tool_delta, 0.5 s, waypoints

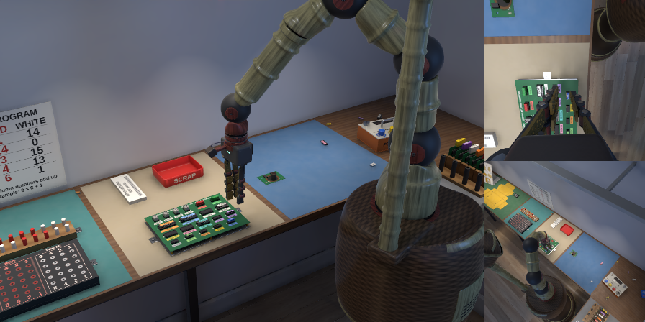R -28 890 1385, -1 100 -1, 54 0 -84, 25. Base. Camera 990, -1 49 87, 100 1 0

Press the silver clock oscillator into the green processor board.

R713493498500501494500 B500500500
